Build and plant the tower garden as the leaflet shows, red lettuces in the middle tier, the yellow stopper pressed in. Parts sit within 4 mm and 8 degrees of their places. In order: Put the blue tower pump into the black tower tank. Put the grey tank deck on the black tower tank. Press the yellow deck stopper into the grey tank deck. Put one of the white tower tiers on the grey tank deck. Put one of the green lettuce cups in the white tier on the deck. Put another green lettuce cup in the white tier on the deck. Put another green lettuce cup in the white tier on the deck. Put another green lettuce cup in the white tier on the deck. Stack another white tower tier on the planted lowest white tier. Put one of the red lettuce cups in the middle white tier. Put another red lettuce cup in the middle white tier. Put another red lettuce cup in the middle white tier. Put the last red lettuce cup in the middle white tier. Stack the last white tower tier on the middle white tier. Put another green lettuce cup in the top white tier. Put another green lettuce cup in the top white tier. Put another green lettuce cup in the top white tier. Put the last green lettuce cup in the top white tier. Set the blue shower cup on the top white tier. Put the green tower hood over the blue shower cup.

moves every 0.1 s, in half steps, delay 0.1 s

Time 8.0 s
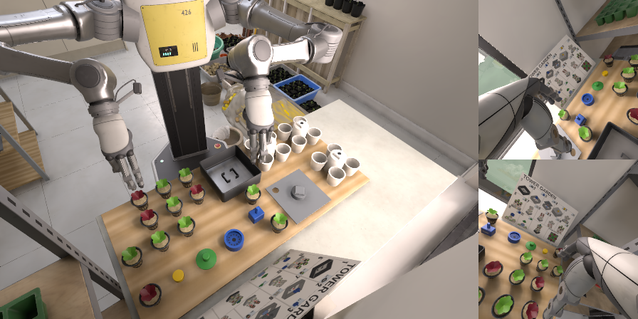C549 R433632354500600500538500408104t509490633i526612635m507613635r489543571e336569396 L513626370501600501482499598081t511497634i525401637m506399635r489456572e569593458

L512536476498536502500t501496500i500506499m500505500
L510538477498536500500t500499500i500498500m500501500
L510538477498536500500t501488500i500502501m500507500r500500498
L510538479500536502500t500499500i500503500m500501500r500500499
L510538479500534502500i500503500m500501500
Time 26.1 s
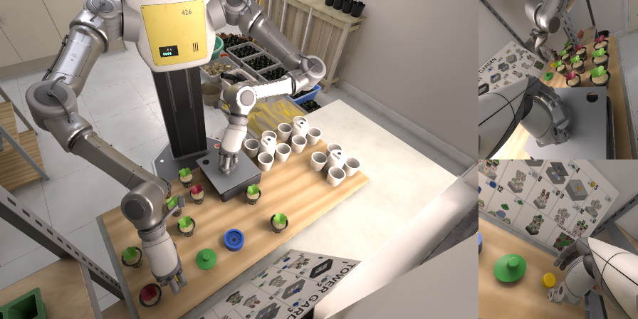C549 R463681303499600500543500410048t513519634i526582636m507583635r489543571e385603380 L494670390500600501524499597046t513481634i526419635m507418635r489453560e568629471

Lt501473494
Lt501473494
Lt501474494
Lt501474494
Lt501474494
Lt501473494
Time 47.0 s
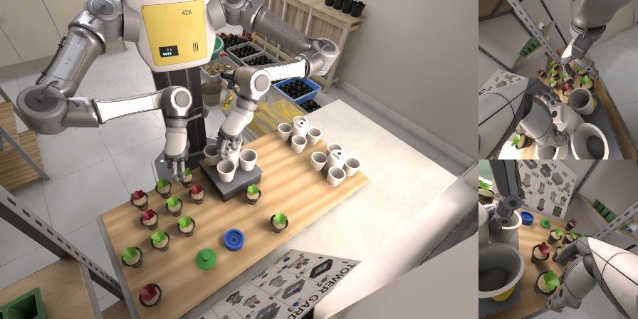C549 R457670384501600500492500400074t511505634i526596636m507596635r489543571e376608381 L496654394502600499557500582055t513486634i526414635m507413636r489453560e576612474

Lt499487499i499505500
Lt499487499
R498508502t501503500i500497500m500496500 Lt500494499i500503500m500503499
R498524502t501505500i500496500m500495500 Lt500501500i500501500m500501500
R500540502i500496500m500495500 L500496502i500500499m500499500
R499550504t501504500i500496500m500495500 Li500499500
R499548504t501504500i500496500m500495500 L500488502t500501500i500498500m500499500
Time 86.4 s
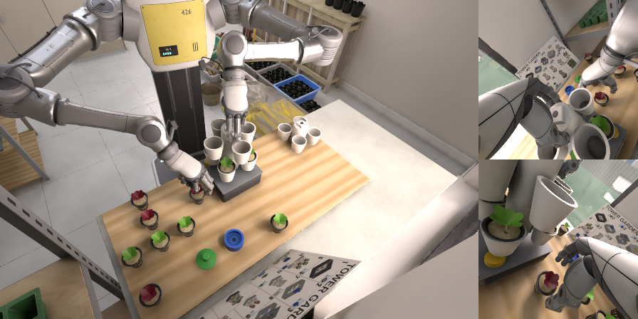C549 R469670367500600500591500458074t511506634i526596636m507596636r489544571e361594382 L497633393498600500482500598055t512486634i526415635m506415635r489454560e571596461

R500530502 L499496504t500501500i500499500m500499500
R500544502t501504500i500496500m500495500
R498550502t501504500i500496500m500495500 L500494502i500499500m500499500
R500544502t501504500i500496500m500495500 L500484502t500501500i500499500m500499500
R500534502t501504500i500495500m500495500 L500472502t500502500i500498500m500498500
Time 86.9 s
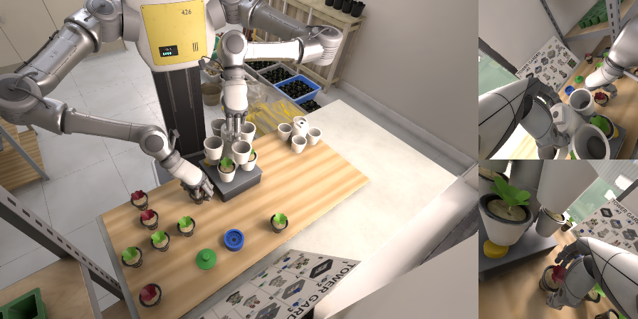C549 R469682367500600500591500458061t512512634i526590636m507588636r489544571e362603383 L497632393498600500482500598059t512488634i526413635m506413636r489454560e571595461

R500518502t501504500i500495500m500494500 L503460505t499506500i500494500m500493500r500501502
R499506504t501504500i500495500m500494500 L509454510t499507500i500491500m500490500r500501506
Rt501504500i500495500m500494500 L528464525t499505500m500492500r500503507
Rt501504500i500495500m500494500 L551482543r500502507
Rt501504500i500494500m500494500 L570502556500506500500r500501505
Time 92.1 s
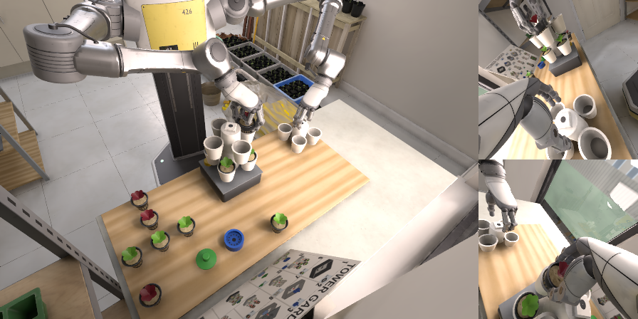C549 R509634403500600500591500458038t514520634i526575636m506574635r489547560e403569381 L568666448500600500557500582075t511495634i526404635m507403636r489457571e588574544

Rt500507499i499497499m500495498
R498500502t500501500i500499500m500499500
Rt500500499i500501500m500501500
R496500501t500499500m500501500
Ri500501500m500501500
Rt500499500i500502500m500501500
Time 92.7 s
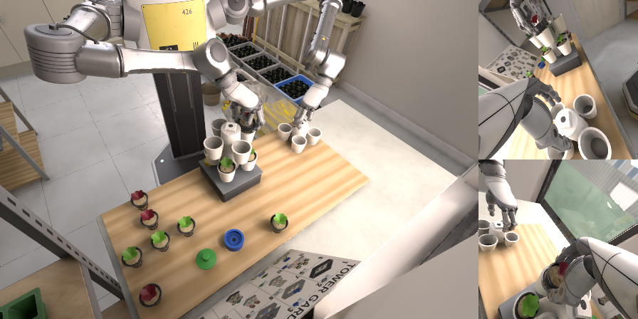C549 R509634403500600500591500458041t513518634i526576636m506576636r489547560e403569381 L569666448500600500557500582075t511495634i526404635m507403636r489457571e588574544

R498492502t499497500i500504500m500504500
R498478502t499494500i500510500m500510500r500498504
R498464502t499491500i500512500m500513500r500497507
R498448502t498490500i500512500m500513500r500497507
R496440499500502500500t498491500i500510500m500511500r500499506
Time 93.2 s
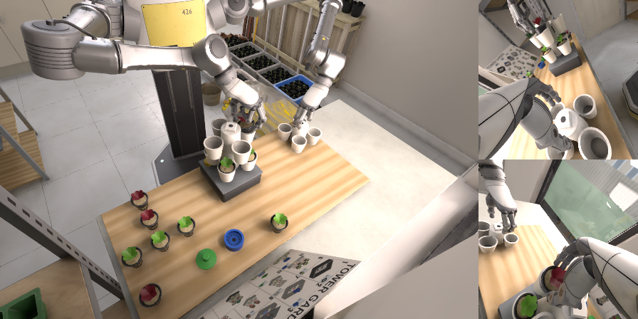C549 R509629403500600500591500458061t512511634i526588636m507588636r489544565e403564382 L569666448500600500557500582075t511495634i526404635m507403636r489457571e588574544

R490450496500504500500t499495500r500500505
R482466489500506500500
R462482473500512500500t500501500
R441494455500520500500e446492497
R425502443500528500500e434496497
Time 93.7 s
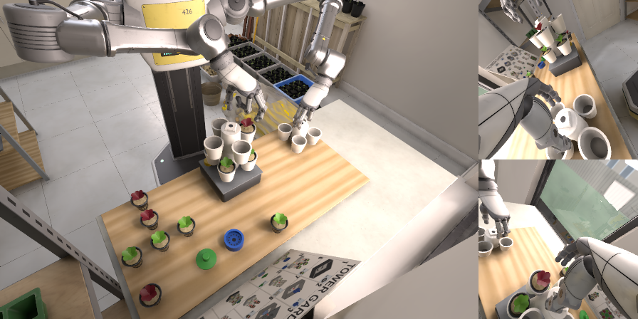C549 R505620400500600500588500453075t511504634i526596636m507596636r489543571e398559382 L569666448500600500557500582075t511495634i526404635m507403636r489457571e588574544

R415506437500532500500e429504498
R414512435500536500500e429508500
R416516435500536500500
R416518435500536502500
R416522435500536502500
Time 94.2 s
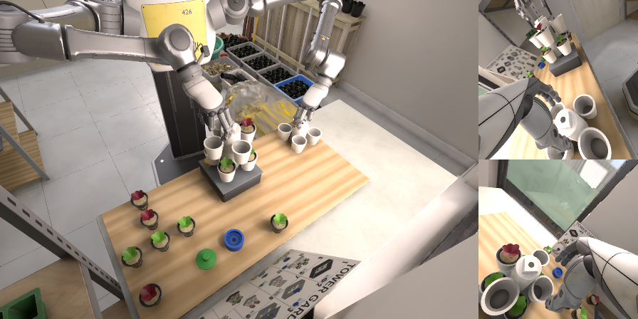C549 R484622382501600500570499428074t511505634i526596636m507596636r489543571e377560382 L568666448500600500557500582075t511495634i526404635m507403636r489457571e588574544

R417526437500536502500e442512506
R417532437500536500500e448516507
R419534438498536500500e450520508
R419540440500536502500
R423544442500534502500
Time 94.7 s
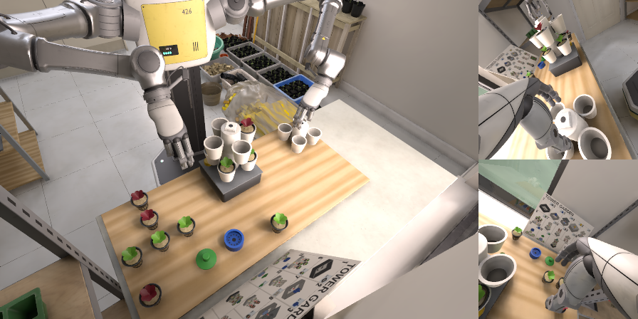C549 R462630364501600500541500409074t511505634i526596636m507596636r489543571e361564385 L568666448500600500557500582075t511495634i526404635m507403636r489457571e588574544

R425550443500536500500
R428560445500536500500
R435570450498536502500e488536498
R442578458498534502500e497540495
R455584466500528500500e499548494
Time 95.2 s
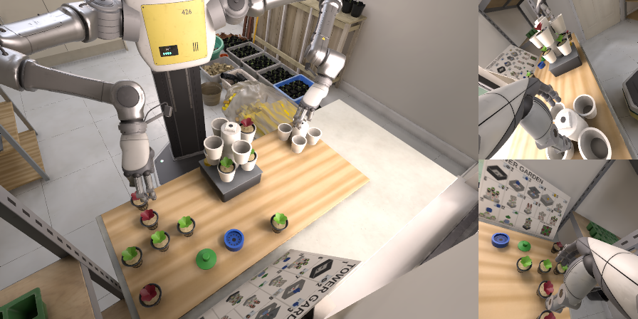C549 R442646349500600500509500400074t511505634i526596636m507596636r489543571e353573386 L568666448500600500557500582075t511495634i526404635m507403636r489457571e588574544

R468590476500520500500e510552491
R480584486498512500500
R490564496498506500500 L498498502
R496540501
hold
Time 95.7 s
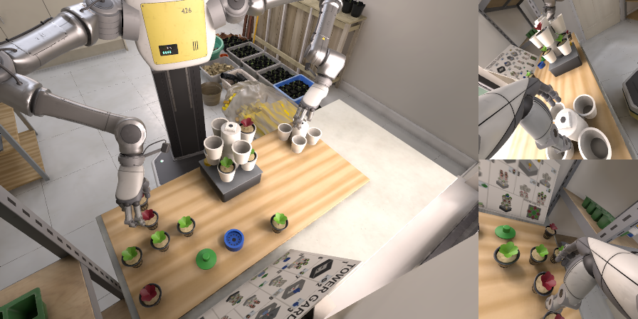C549 R434669343500600500491500400074t511505634i526596636m507596636r489543571e354587384 L568666448500600500557500582075t511495634i526404635m507403636r489457571e588573544

R500500502
hold
hold
R498516502t500503500i500499500m500497500
R498534502t501505500i500496500m500495500
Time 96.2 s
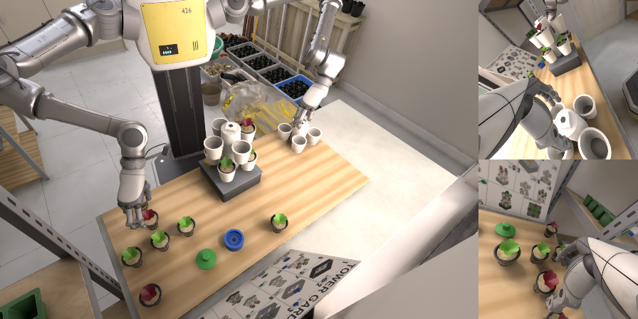C549 R435672343500600500492500400074t511506634i526596636m507596636r489543571e354588384 L568666448500600500557500582075t511495634i526404635m507403636r489457571e588573544

R498548502
R498550502t501505500i500496500m500495500e513528496
R498544502t501504500i500496500m500495500e511526498
R498530500t501504500i500496500m500495500e511520498
R498516502t501504500i500496500m500495500e506512499
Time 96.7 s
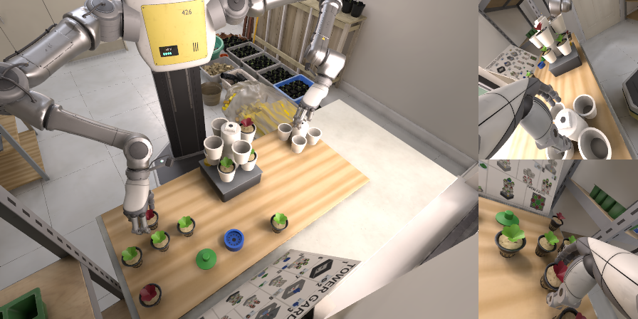C549 R434683343500600500491500400059t512513634i526589636m506588636r489543571e356595384 L568666448500600500557500582075t511495634i526404635m507403636r489457571e588574544

Rt501504500i500495499m500494499
R500498502t501504500i500495499m500494499
Rt501504500i500495500m500495500
Rt501504500i500495500m500496500
Rt501504500m500496500
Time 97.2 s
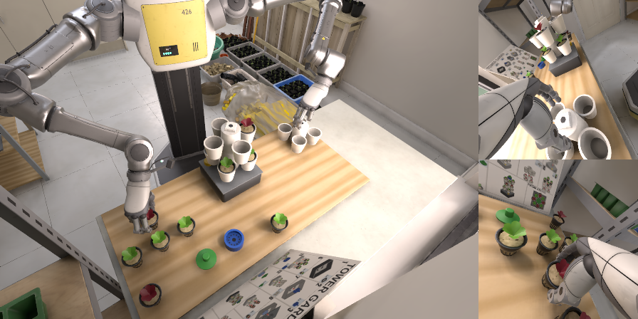C549 R434684343500600500491500400047t513518634i526583635m506580635r489543571e356596384 L568666448500600500557500582075t511495634i526404635m507403636r489457571e588574544

Rt501504500i500495500m500495500
Rt500499500i500496500m500495500
Ri500496500m500501500
Rt500504500i499500500m500499499
Rt501511499i499500500m500498499r500500498
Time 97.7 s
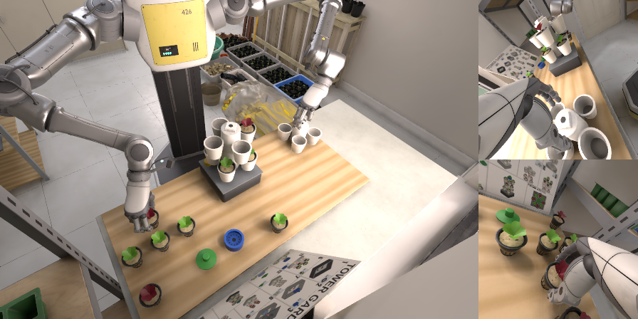C549 R435684343500600500492500400043t513518634i526577635m506577635r489543571e356596384 L568666448500600500557500582075t511495634i526404635m507403636r489457571e588574544

R498496502t501515498i499498499m500494498r500500497
R498484502t501511498i499495499r500500497
R498468502t500510498i499493499m500493498r500500497
R498444502t500510498r500500497
R500422502500498500500t500510498r500500497
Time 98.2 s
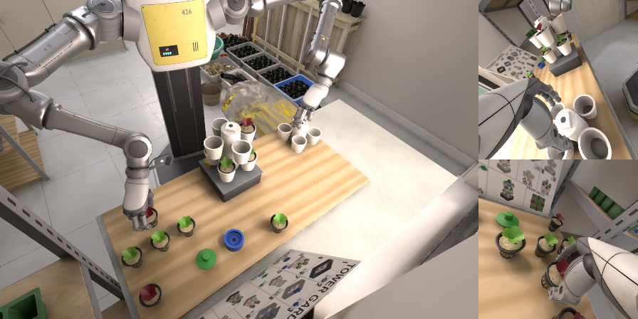C549 R434678343500600500491500400039t514522634i525578635m506577635r489544567e355592384 L568666448500600500557500582075t511495634i526404635m507403636r489457571e588574544

R505404507500496500500t500511498r500501497e491440503
R512394512500494500500t500511498r500501497e495434503
R519394519500494500500t500511498i500495499r500501497e504438503
R526396525502494502500t500511499r500501497e508442501
R537400533502494502500t500511499e523446498
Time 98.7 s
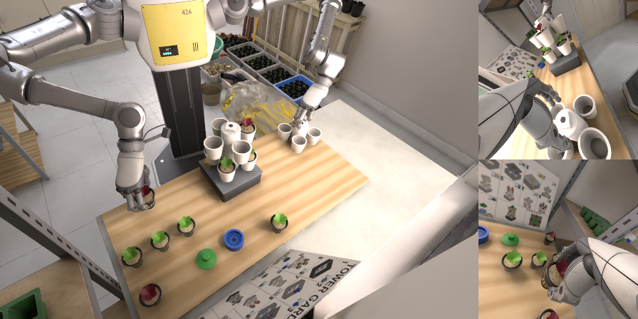C549 R438653346501600499496499400039t514522634i526578635m506577635r489545562e353579385 L568666448500600500557500582075t511495634i526404635m507403636r489457571e588574544

R544410540500494500500t500511498r500501498e531452497
R555418548500494500500t500511498m500494499r500501499
R562428555502494500500t500511498
R569442562502494500500t500511498r500501500
R572454565500494500500t500511498e571468490
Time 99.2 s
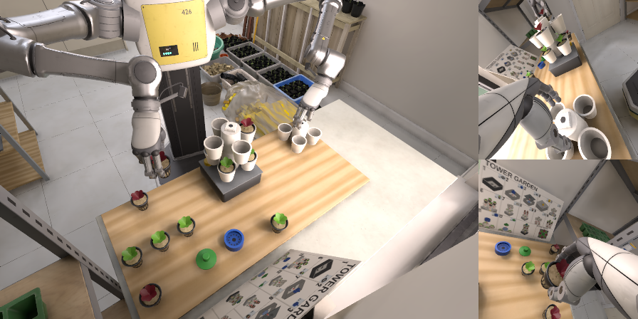C549 R455630360500600500502500400039t514522634i526578635m506577635r489546560e365564384 L568666448500600500557500582075t511495634i526404635m507403636r489457571e588574544

R576464568500494500500t500511498
R577474570500494500500t500511498
R579488570500494500500t500511498i499494499
R578498568500494500500t500511498
R565506558t500511498e583498500
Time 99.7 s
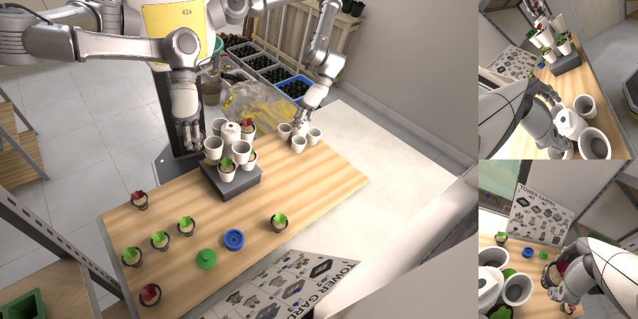C549 R477625379500600499508499400039t514522634i526578635m506577635r489547560e389560382 L568666448500600500557500582075t511495634i526404635m507403636r489457571e588574544

R549512545502498500500t500511498
R526522527502498498500t500511498
R506532511t500511498
R498536502t499511498
R498534502t499511498
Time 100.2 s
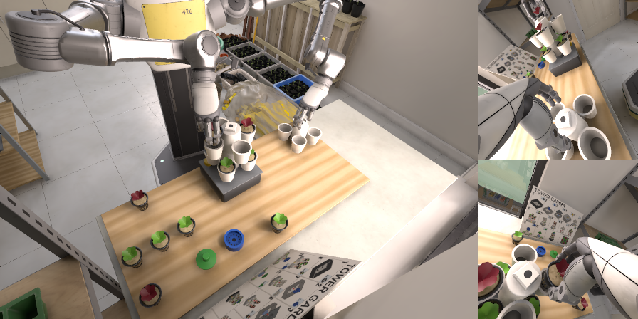C549 R484632385500600500509500400039t514522634i526578635m506577635r489547560e398564381 L568666448500600500557500582075t511495634i526404635m507403636r489457571e588574544

R498520502t499511498
Rt499511498m500494498
Rt499511498
Rt499511498
Rt499508499i499496500m500495499
R498500502t500503500i500499500m500498500
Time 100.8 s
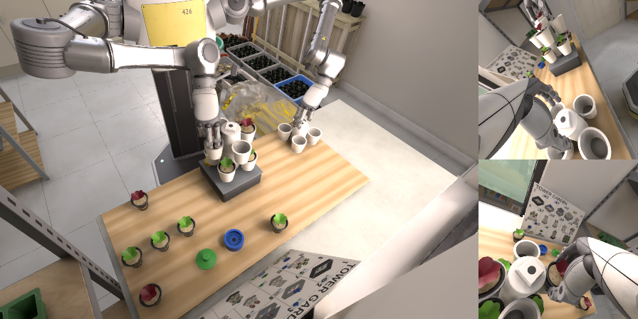C549 R484634385500600500509500400039t514522634i526578635m506576635r489547560e399566381 L568666448500600500557500582075t511495634i526404635m507403636r489457571e588574544

Rt500499500i500501500m500501500
R498500502
Ri500501500m500501500
Rt500499500i500501500m500501500
R496494501t500497500i500503500m500503500
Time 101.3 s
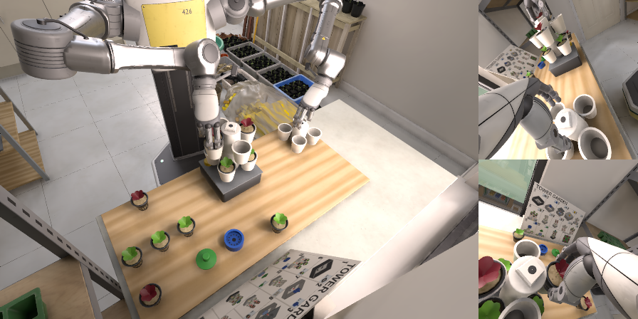C549 R484635385500600500509500400043t514520634i526580635m506578636r489547560e399566381 L568666448500600500557500582075t511495634i526404635m507403636r489457571e588574544

R496484501t499493500i500506500m500509500r500499503
R498472502t499491500i500509500m500511500r500497506
R498460502t498490500i500511500m500512500r500497507
R496454501t499491500i500510500m500510500r500498507e497468508
R487468496498498500500t499495500r500500505
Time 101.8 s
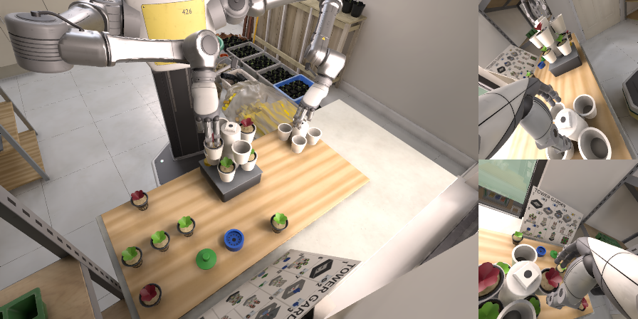C549 R484627385500600500509500400069t512508634i526593636m506593636r489543568e397561382 L568666448500600500557500582075t511495634i526404635m507403636r489457571e588574544

R473490491500496500500r500500503
R452514484500492500500r500500502
R433530474500488500500
R420542468500482500500
R414548467500478500500e394532504
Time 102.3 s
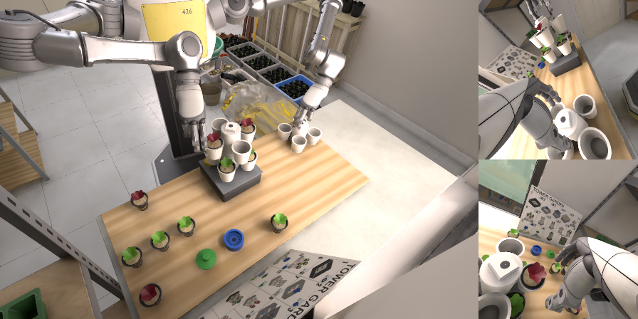C549 R470631379500600500519500402074t511506634i526596636m507596636r489543571e380565381 L568666448500600500557500582075t511495634i526404635m507403636r489457571e588574544

R412550469500478500500
R412550469500478500500
R414554467500478500500
R416556468500478500500e399528532
R416556468500478500500e407522537
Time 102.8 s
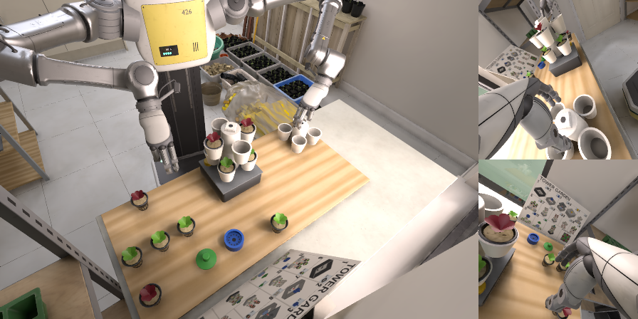C549 R447646370500600500539500408074t511506634i526596636m506596636r489543571e350573387 L568666448500600500557500582075t511495634i526404635m507403636r489457571e588574544

R416556468500478500500e410522542
R418558470500480498500e420522543
R422558471500480498500e430516541
R431558474500484500500
R443556478500492500500
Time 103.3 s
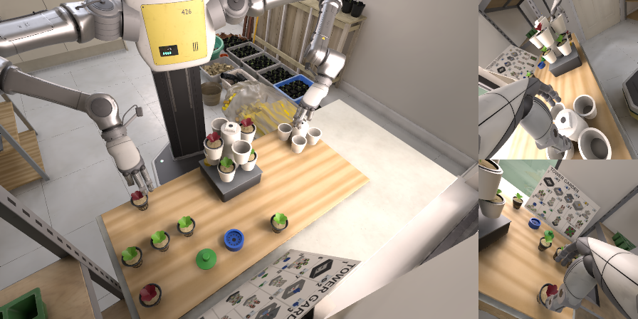C549 R428661363500600500555500417074t511506634i526596636m506596636r489543571e333577396 L568666448500600500557500582075t511495634i526404635m507403636r489457571e588574544

R466546488
R487534496
R498518502
R500504502498500500500
hold
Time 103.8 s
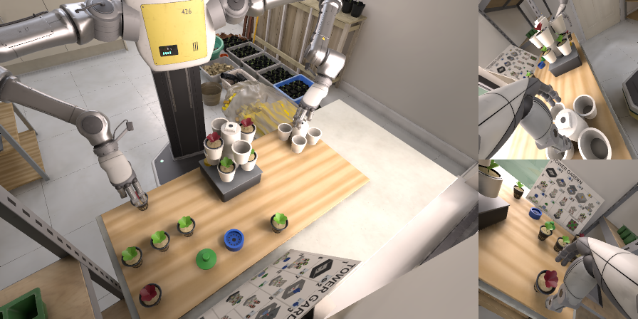C549 R422670360500600500557500418074t511506634i526596636m506596636r489543571e328583399 L568666448500600500557500582075t511495634i526404635m507403636r489457571e588574544

hold
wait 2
R500498500
hold
R500498502
hold
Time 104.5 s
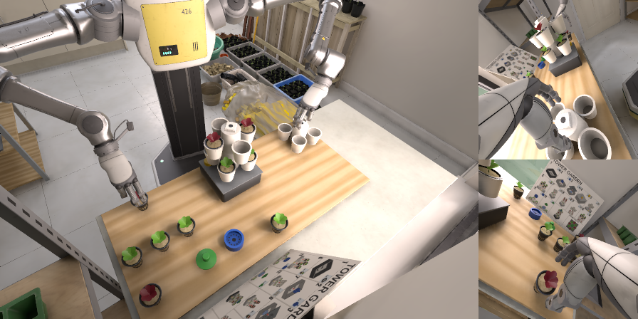C549 R422670360500600500557500418074t511506634i526596636m506596636r489543571e328583399 L568666448500600500557500582075t511495634i526404635m507403636r489457571e588574544

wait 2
R500516502t501503500i499497500m500497500
R500534502t501505500i499495500m500495500
R498548502
R498552502t501504500i500495500m500495500e514532488
R498544502t501504500i500495500m500495500e512528492
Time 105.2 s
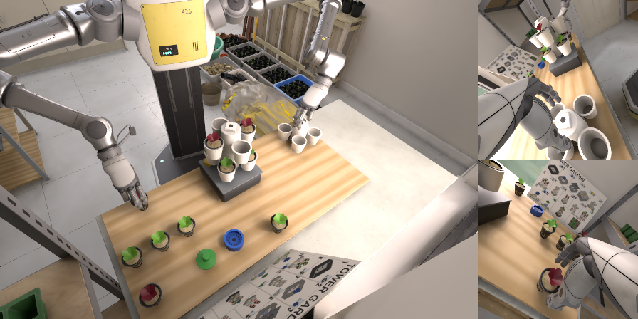C549 R422677360500600500557500418065t512510634i525591636m506592636r489543571e329588398 L568666448500600500557500582075t511495634i526404635m507403636r489457571e588574544

R500532502t501504500m500495500
R500516502t501504500i500495500m500494499
Rt501504500i500495500m500494499
Rt501504500i500495500m500495500
Rt501504500i500495500m500495500
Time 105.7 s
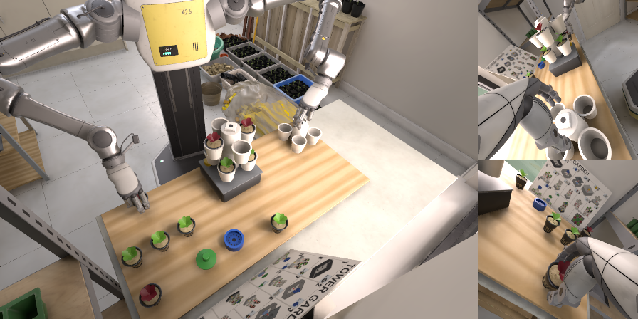C549 R422684360500600499557500418051t513516634i525583636m506583635r489543571e330592397 L568666448500600500557500582075t511495634i526404635m507403636r489457571e588574544

Rt501504500i500495500m500496500
Rt501504500i500495500m500495500
Rt501504500i500495500m500495500
Rt500501500i500499500m501500500
Rt500505499i500498499m500499499r500500499
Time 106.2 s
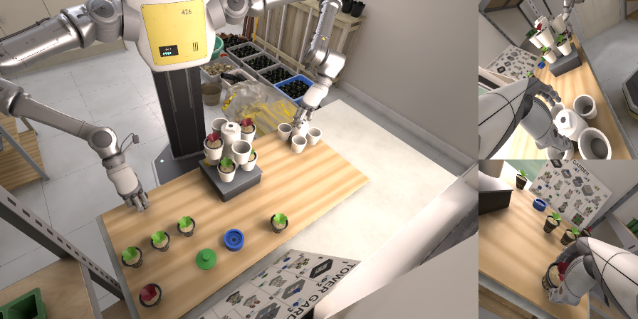C549 R422684360500600499557500418042t513519634i525578636m506577636r489543571e330592397 L568666448500600500557500582075t511495634i526404635m507403636r489457571e588574544

R498496502t501510499i500496499m500497499r500500497
R498486502t501512498i499494498m500495498
R500468502500498500500t500510499i499494499r500500497
R500442502500496500500t500511498i499493499m500494498r500500497
R500418502500492500500t500510499r500500497
